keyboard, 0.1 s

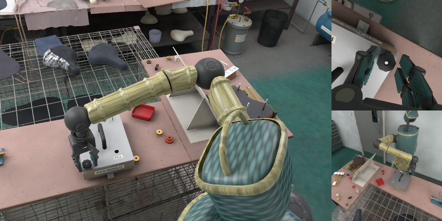R -235 950 686, 0 100 0, -87 0 -50, 46. Base. Camera 1906, 5 69 72, 100 -7 0

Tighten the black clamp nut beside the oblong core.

> s1 q12
